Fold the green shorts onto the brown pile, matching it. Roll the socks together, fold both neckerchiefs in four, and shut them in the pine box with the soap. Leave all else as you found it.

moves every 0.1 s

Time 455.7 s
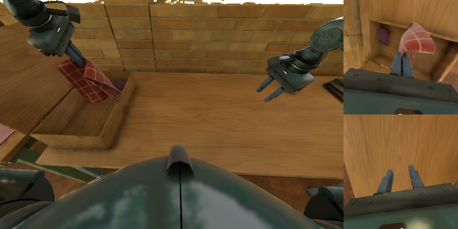C550 R585571342493598518473481594038e625522266 L418546354503593537493537407003e372521278 E503550

hold
hold
hold
E506499
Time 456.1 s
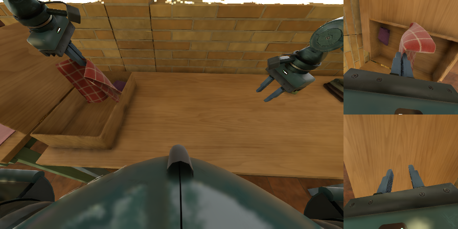C550 R585571342493598518473481594038e625522266 L418546354503593537493537407003e372521278 E503550

E527492
E557482
E582474
E588472
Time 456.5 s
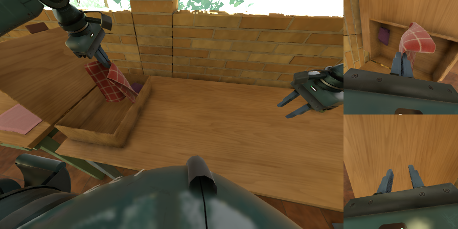C547 R603572323496598519491481598038e629523241 L441547366510593536476537410003e382521300 E514547

E572477
hold
hold
hold
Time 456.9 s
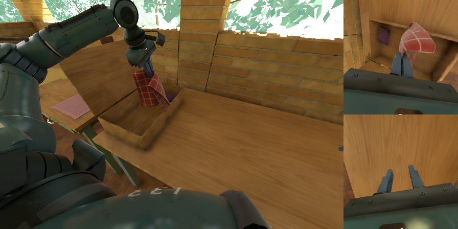C542 R622574293501598519515481597038e626524207 L475549374518593533455537419003e402523325 E528542

hold
hold
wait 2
L496501499
L490503498
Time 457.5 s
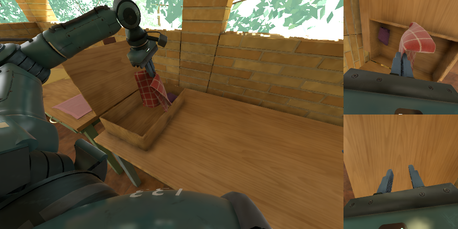C542 R622574292501598519516481597038e626524206 L475549374518593532454537419003e402523325 E528542

L484506497499499500500
L480508496499499501500
L477511496498500501500
L476513496498499501500
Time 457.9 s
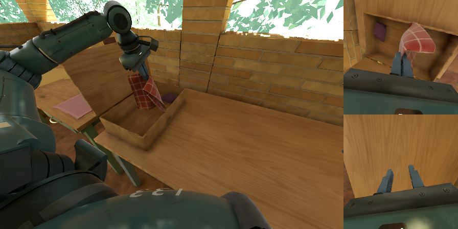C542 R622574292501598519516481597038e626524207 L467552373517593531455536418003e396526321 E528542

L477515496498499501500
L479516497
L481517499499499501500
L483518499498499501500
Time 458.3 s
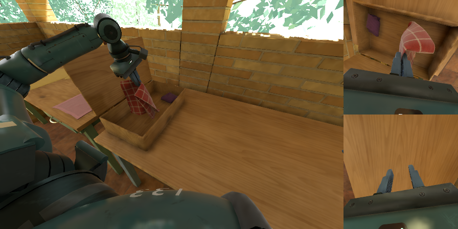C542 R622574292501598519516481597038e626524207 L458559372516594530455533417003e390530315 E528542

L487519500498499501500
L489520502498499501500
L491522502498499502500
L493524503497500502500
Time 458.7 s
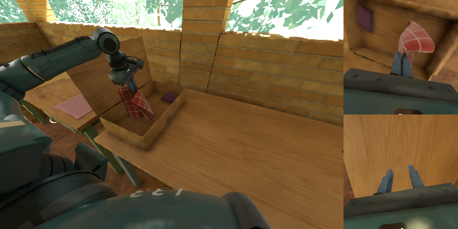C542 R622574292501598519516481597038e626524207 L453568372514595527456530415003e388533313 E528542

L494525503496500502500
L496524503496500502500
L500520505496500502500
L504516509497500502500
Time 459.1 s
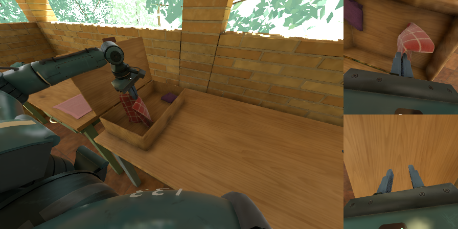C542 R622574292501598519516481597038e626524207 L452578374511597521455523414003e389534314 E528542

L509513516497500502500
L511511521497500502500e519495519
L512510523497500501500e520495519
L512511522498500501500e521495518
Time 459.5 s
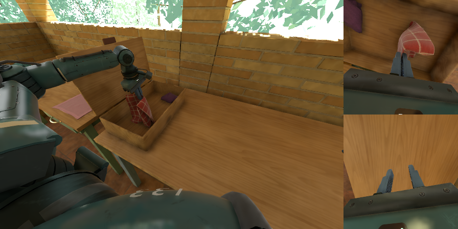C542 R622574292501598519515481597038e626524206 L456583382509598516455518413003e396533322 E528542

L511513520e519500516
L510512520499500501500e519500514
L510513519e519502514
L510512519499500501500e520502513
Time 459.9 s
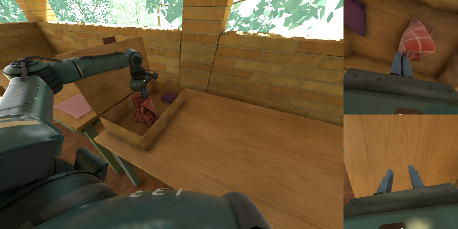C542 R622574292501598519516481597038e626524206 L460588391507599514454516412003e405532328 E528542

L509514518
L509514518
L509515517
L509516517
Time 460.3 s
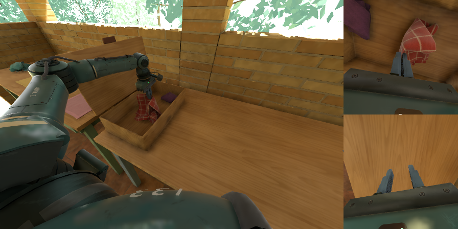C542 R622573292501598519516481597038e626524207 L464594398507599513454515412003e413533333 E528542

L508517517
L508518516501500500500
L508519515502500500500
L508520514502500499500
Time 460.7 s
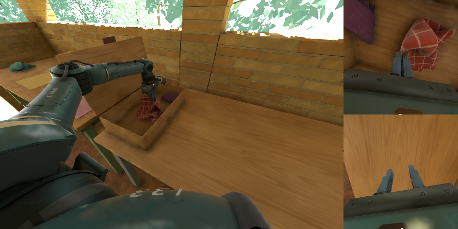C542 R622573292501598519516481597038e626524207 L468602405507599514454515412003e421537337 E528542

L507520513502500499500
L506520512
L505519511502500499500
L504517508
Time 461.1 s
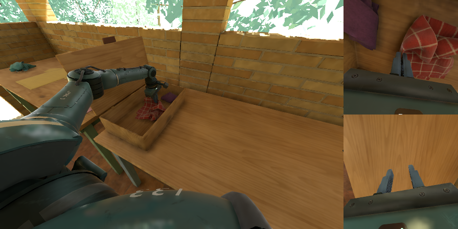C542 R622573292501598519516481597038e626524207 L471611411508598516455518413003e428542339 E528542

L503513506
L502510504
hold
hold
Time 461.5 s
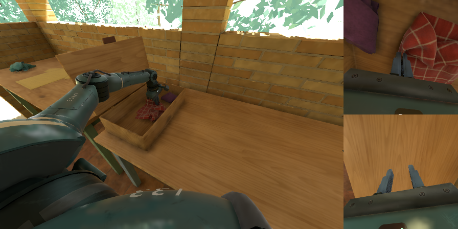C542 R622573292501598519516481597038e626524206 L472615412509598516455519413003e431545339 E528542

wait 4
L499500500
hold
hold
hold
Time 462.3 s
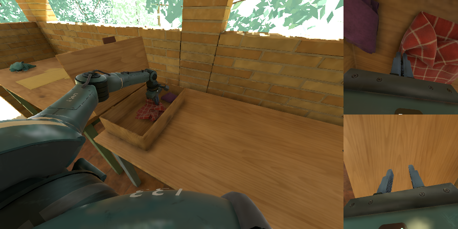C542 R622573292501598519516481597038e626524207 L472615412509598517455519413003e431544339 E528542

L500503500500500500504
L501506501500500500510
L502505503501500500500
L503502504501500499514
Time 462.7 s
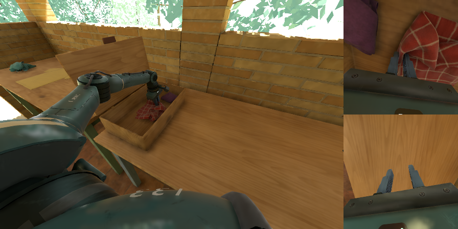C542 R622573292501598519516481597038e626524206 L472617413509598517455519413017e432545339 E528542

L504499507502500499500
L505498510504500498500
L507497514507500497500e504497501
L507496515508500496500
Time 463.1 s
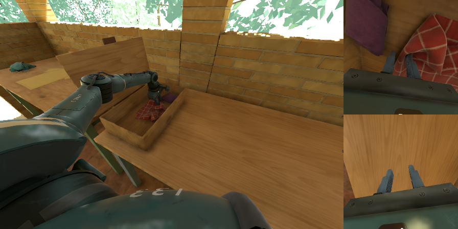C542 R622574292501598519515481597038e626525207 L474617418512596524456527415026e434546340 E528542

L505490509505500497500
L501486502502500499503
L500480499
L499478498
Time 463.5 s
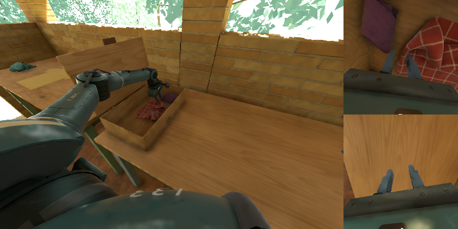C542 R622574292501598519516481597038e626525207 L475610419514595527456531416029e432544340 E528542

L498479497499500500500
L498482495498500501504
L498483493498500501500
L499484491498500501500
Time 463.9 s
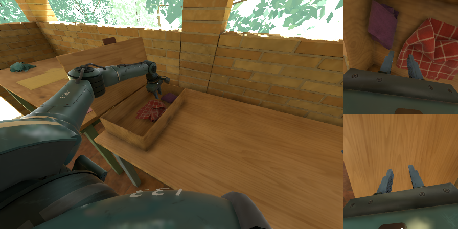C542 R622574292501598519516481597038e626525206 L474602417513596525456529415033e429540339 E528542

L499485490497500501500
L499485488497500502505
L499486486497500502500
L498486485497500501500
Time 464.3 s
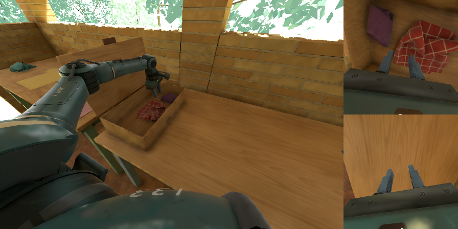C542 R622574292501598519516481597038e626525207 L474596411511597521455524414038e425537338 E528542

L499488485497500501500
L500490486
L499493489498500501500
L499495493499500500503e496495499
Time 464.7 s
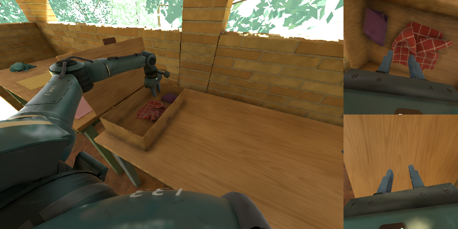C542 R622574292501598519516481597038e626525207 L473592406510598519455521413038e421534337 E528542

L500498496499500500500e498496499
Le500498500
hold
hold
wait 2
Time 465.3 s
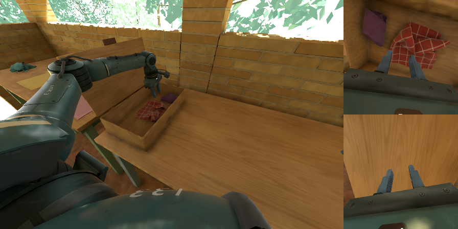C542 R622575292501598519515481597038e626525206 L473592405510598518455521413041e421534337 E528542

L502496494500499500500
L504492488500498500500
L506486480499496500500
L509482473498495499500
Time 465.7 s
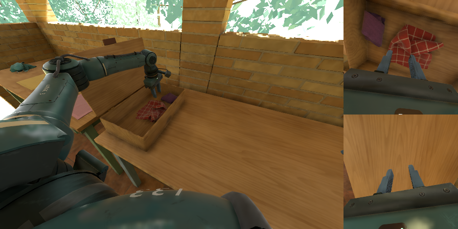C542 R622574292501598519516481597038e626525206 L475589400509598518458520412041e418532336 E528542

L512479467498494499500
L514477463498494499500
L515480461498493500500
R500500500500501500500 L516483460498493500500e495491496
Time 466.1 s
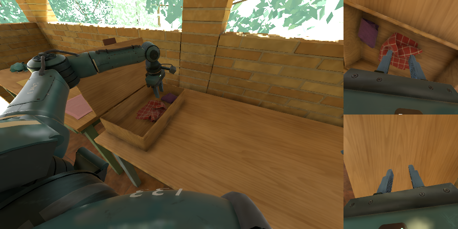C542 R622574292501598519516481597038e626525207 L481580385508598517466519408041e414529333 E528542

R500500500500505501500 L518487461499493498500e497491497
R500500500500509502503 L519490461499493498500e499492498
R499499501500512503500 L520492461500492497500
R499500501499514504500 L520493461500492497500
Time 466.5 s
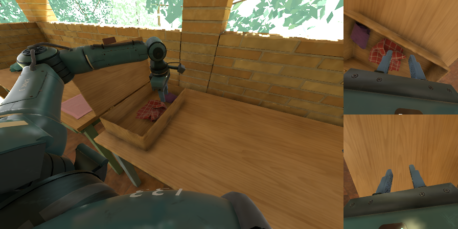C542 R622574293500598519527481594041e626524207 L488574368509598517477519404041e413525332 E528542

R499500501499515504500 L520492462500492497500
R499500501500515504500 L521493462500492497500
R498500501500515504500 L522494461501492497500
R498500501500514504500 L523494461501492497500
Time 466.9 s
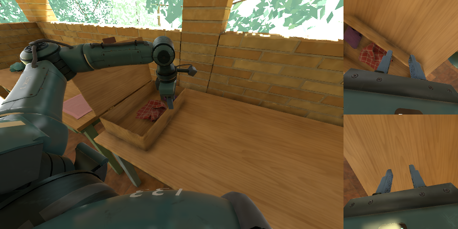C542 R621574293499598519549484586041e626524207 L497571351511597520490521403041e417523334 E528542

R498500502500514504500 L523494461500492497500e519487505
R498501502499515503500 L524494461500492497500
R498501502499515503500 L524495461501492497500
R498500502500514504503 L525496460501492496503
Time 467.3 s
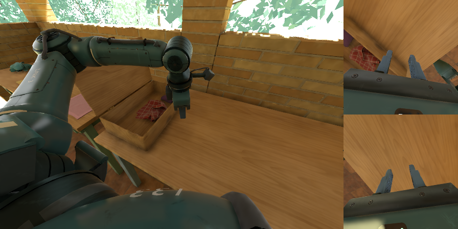C542 R620574294498598518567488573041e626524208 L507569335513596523502523403041e427517336 E528542

R497499503500514504500 L525496460500492496500
R497500503500514504500e499495502 L526496460500492497500
R497500503500514504500 L527496461500492497500e544483499
R497500503500515504500 L528497461501492497500e546482496
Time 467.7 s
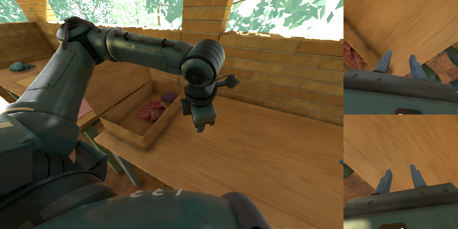C542 R619573295495598519582493557044e626523209 L519567317514596526515524404044e444511337 E528542

R497500503499515503500 L528498460501492497500e549484493
R497501503499514503500 L528498461500492497500e549487490
R497500503500512503500 L526498465500493497500e545489487
R497500503500511503500 L523499469501494497500
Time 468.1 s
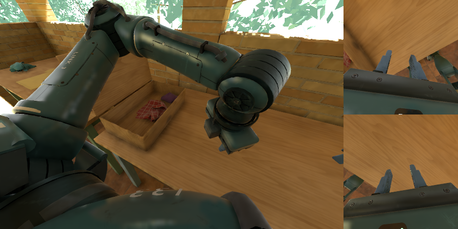C542 R618574296495598519592497539044e626522210 L530566301515595529527524407044e465505333 E528542

R497500502500509503500 L518500476501496498500
R498500501500506502500 L513500484500497498500
R499500501 L507500492
hold
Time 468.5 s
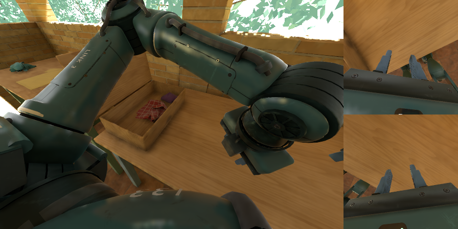C542 R617574297494598520595500530044e626522211 L536566294516594531532524409044e474503329 E528542

hold
hold
hold
B501502506
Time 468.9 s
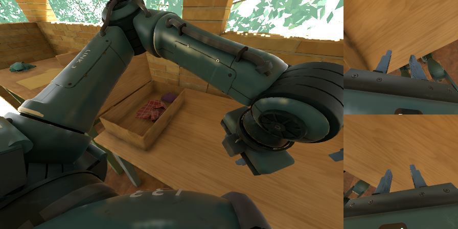C542 R617574297494598520595500530044e626522211 L536566294516594530532524408044e474503329 E528542

B503505516
B505509528
B507512539
B508515549
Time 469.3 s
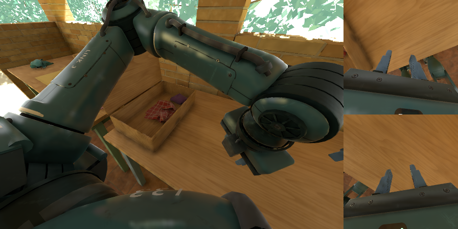C542 R617574297494598520595500530044e626522208 L536566294516594530532524408044e477504329 E528542

B510518558
B511521565
B512523571
B512524576
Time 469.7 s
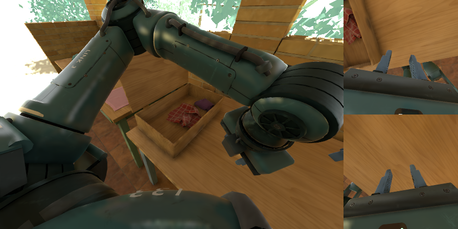C542 R617574297494598520595500530044e626522206 L536566294516594530532524408044e478503328 E528542

B513524578
B513524579
B513524578
B512524575
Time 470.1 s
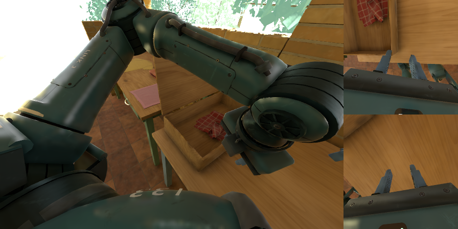C542 R617574297494598520595500530044e626522206 L536566294516594530532524408044e478504328 E528542

B511523571
B510520565
B509517557
B508515548
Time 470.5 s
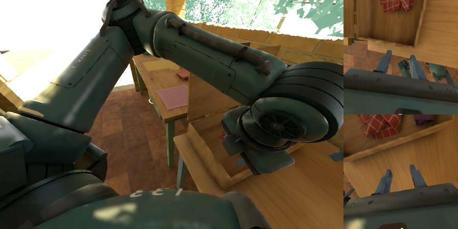C542 R617574297494598520595500530044e626522208 L536566294516594530532524408044e477504329 E528542

B507512538
B505508527
B503504515
hold
